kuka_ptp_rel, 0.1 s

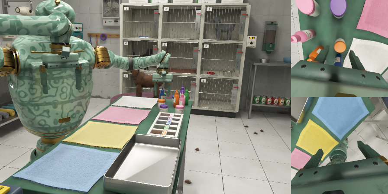R joints 133 35 -100 108 -99 110 -144, 453 -131 237, 0 0 -100, 0 -100 0, 110. L joints 130 118 -106 119 129 -128 -7, 276 551 89, 1 0 -100, -81 -58 -1, 64. Torso joints 240. Base. Camera 1302 -501 430, -72 65 -24, 66 75 3

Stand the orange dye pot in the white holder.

R: PTP_REL {A1 -0.03, A2 0.05, A3 0.01, A4 0.10, A5 -0.01, A6 -0.04, A7 0.07}
L: PTP_REL {A1 1.48, A2 0.81, A3 -2.71, A4 -0.06, A5 -2.50, A6 1.40, A7 -1.30}
L: GRIP(61.7)
